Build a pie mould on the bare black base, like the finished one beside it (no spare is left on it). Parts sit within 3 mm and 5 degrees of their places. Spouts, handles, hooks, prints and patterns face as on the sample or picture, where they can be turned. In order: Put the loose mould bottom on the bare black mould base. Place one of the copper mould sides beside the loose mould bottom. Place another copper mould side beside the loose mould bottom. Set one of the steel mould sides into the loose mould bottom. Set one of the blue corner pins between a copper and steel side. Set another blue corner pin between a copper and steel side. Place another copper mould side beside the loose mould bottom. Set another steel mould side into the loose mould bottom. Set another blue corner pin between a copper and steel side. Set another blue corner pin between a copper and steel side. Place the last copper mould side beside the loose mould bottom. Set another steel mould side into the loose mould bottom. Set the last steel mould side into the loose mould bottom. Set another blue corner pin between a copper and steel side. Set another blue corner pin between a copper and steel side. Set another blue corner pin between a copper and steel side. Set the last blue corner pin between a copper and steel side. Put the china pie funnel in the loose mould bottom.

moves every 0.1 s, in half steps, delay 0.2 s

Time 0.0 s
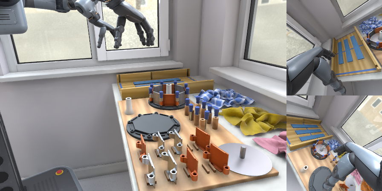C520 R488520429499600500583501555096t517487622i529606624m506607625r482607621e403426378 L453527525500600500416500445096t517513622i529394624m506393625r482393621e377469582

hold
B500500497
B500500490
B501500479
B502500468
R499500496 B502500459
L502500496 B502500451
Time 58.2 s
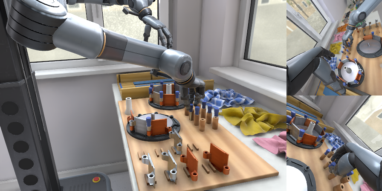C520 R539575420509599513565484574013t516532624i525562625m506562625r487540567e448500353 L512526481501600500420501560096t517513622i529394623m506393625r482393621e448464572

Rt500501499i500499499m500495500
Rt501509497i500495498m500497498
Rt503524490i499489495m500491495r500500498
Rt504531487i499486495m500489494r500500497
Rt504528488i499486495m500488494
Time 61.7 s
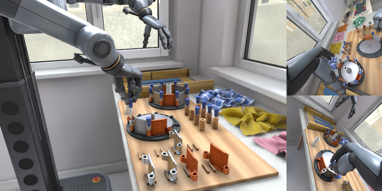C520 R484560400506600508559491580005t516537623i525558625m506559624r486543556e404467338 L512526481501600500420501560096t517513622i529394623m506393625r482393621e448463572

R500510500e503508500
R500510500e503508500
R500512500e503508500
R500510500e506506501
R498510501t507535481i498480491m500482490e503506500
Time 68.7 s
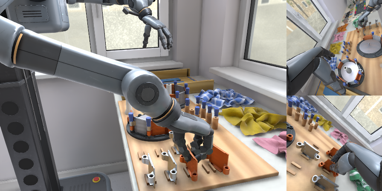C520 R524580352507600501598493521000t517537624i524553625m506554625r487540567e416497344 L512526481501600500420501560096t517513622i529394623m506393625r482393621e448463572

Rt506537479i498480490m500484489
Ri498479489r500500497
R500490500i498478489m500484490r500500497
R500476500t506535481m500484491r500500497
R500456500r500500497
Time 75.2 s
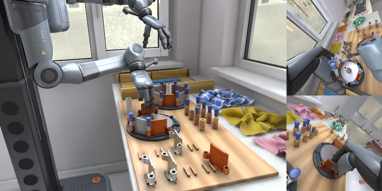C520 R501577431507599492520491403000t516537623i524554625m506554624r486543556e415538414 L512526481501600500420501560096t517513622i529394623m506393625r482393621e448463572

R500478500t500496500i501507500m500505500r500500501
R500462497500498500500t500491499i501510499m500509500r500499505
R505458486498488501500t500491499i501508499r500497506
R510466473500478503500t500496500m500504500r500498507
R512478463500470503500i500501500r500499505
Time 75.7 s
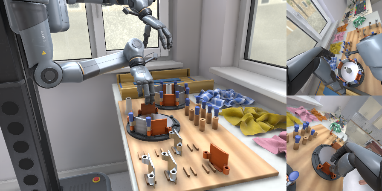C520 R501570430507599492524491403016t516530623i525563624m506563624r487542560e416538413 L512526481501600500420501560096t517513622i529394623m506393625r482393621e448463572

R515488456500466503500r500500504
R515492454501464502500e487494432
R514496455500464500500
R515498456498464501500
R516498455498464501500
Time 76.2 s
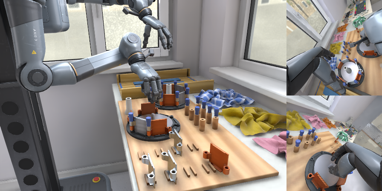C520 R506567417507600494556492418018t516529623i525564624m506564624r487541566e412537397 L512526481501600500420501560096t517513622i529394623m506393625r482393621e448464572

R515498454500466500500
R514498455501466502500
R514500455501464502500
R515500454500464500500e486468435
R515498454500464500500
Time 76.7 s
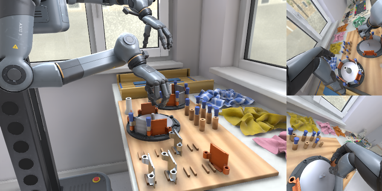C520 R510567405507600497580493441018t516529623i525564624m506564624r487541566e407532381 L512526481501600500420501560096t517513622i529394623m506393625r482393621e448463572

R516498455500464500500
R516500455500466500500
R515500454500466500500
R515498454500464500500
R514500455500464500500
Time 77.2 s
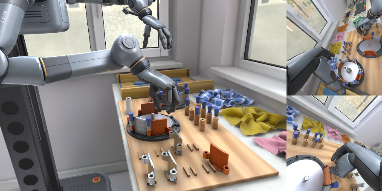C520 R514567392507600499596493472018t516529623i525564624m506564624r487541566e404522365 L512526481501600500420501560096t517513622i529394623m506393625r482393621e448463572

R514502455499466498500e505446446
R515502456499466498500
R515504456500464500500
R516508458500464500500
R512516463500470500500
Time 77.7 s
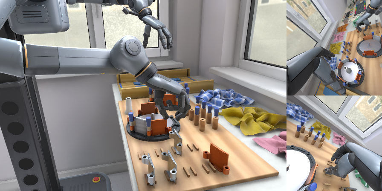C520 R517567382507600500600493502018t516529623i525564624m506564624r487541566e406507351 L512526481501600500420501560096t517513622i529394623m506393625r482393621e448463572

R510520473500476500500
R506514485
R502504496
R498500501500500500500
hold
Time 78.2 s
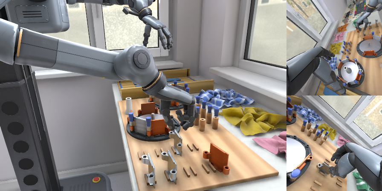C520 R520571375506600501598493519018t516529623i525564624m506564624r487541566e411498345 L512526481501600500420501560096t517513622i529394623m506393625r482393621e448463572

R500502500
R500516500
R500532500499498498500
R500540500
R498536501
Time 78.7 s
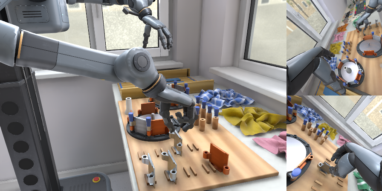C520 R520576375507600501598493521018t516529623i525564624m506564624r487541566e411500346 L512526481501600500420501560096t517513622i529394623m506393625r482393621e448463572

R498522501
hold
R500500500
hold
Rt500502500i500498500m500498500
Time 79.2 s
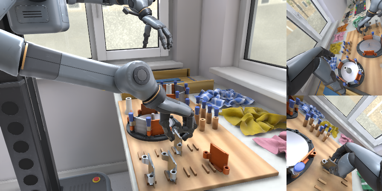C520 R520580376507600501598493521018t516529623i525564624m506564624r487541566e412503348 L512526481501600500420501560096t517513622i529394623m506393625r482393621e448463572

Rt500504500i500496500m500496500
Ri500496500
Rt500504500i500495500m500496500
Rt500503500i500495500m500496500
Rt500503500i500495500m500496500
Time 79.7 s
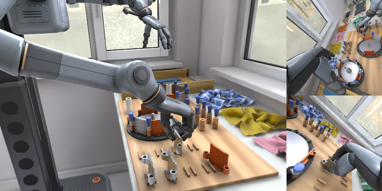C520 R520580376507600501598493521010t517533623i525560625m506560624r487541566e412503348 L512526481501600500420501560096t517513622i529394623m506393625r482393621e448463572

Rt500503500i500495500m500496500
Rt500504500i500495500m500496500
Ri500496500m500496500
Rt501500500i500499500m500501500
Rt502514495i499493497m500495497r500500499
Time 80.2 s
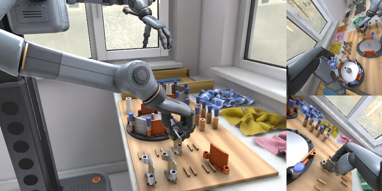C520 R520580376507600501598493521001t516537624i524554625m506554625r487541566e412503348 L512526481501600500420501560096t517513622i529394623m506393625r482393621e448463572

Rt504528487i499486493m500488493r500500497
R500498500t505536480i498481490m500483490
R500484500t505534481r500500497
R500468500i498480490m500483490r500500497
R500444500
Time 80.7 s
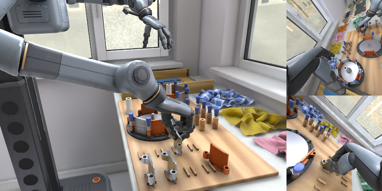C520 R520577375507600501598493520000t516540622i524553624m506553624r487541563e411502347 L512526481501600500420501560096t517513622i529394623m506393625r482393621e448463572

R498422501r500500497
R495410506501504502500
R488410517501508502500r500501497
R472436543500518500500
R456468565500530500500
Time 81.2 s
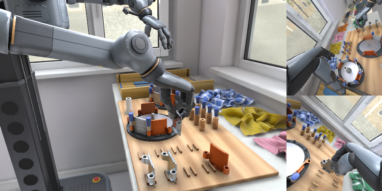C520 R518558377507600501598493517000t516540622i524553624m506553624r487541559e409492342 L512526481501600500420501560096t517513622i529394623m506393625r482393621e448463572

R449486576500536500500t506533482r500501498e467566540
R448496581498536501500e480564543
R448500581501536502500e488566547
R448502581501538502500e494564549
R447502580498536501500e504562552
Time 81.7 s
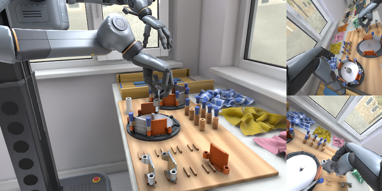C520 R505553397507600499599493486000t516540622i524553624m506553623r486542556e401508353 L512526481501600500420501560096t517513622i529394623m506393625r482393621e448463572

R447502580498536501500e509562558
R449506578500536500500e511562564
R450514577500534500500e512556569
R460536563500528500500e504542559
R474558542498518501500e496524541
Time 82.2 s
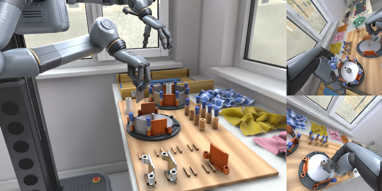C520 R491555419507600497588493452000t516540622i524553624m506553623r486542556e403524370 L512526481501600500420501560096t517513622i529394623m506393625r482393621e448463572

R486562521500510503500e493510520
R495552506
R499532498
hold
hold
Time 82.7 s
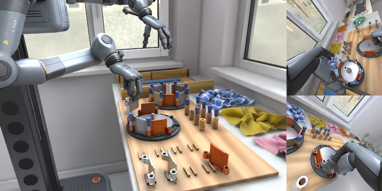C520 R487568424506600496583493444000t516540622i524553624m506553623r486542556e402528375 L512526481501600500420501560096t517513622i529394623m506393625r482393621e448463572

hold
R502500499500498497500
R505504496497498492500
R506506495496498491500
R505506496497498492500
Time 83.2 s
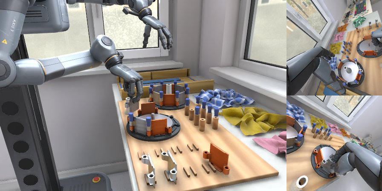C520 R488568424508600495583490445000t516540622i524553624m506553623r486542556e401527375 L512526481501600500420501560096t517513622i529394623m506393625r482393621e448463572

R503510498
R502510499
R500510500
R498510501
R498512501
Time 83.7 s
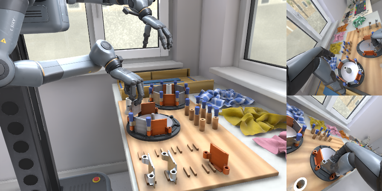C520 R489571423511599494583487446000t516540622i524553624m506553623r486542556e401527374 L512526481501600500420501560096t517513622i529394623m506393625r482393621e448463572

R500512500
R499510498
R499510498
R502510499
R502510499
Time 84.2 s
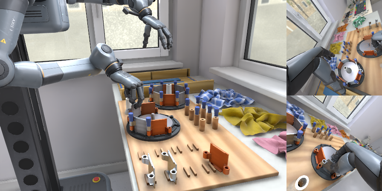C520 R489574423511599494583487446000t516540622i524553624m506553623r486542556e401527374 L512526481501600500420501560096t517513622i529394623m506393625r482393621e448463572

R500510500
R500512500
R500512500
hold
hold
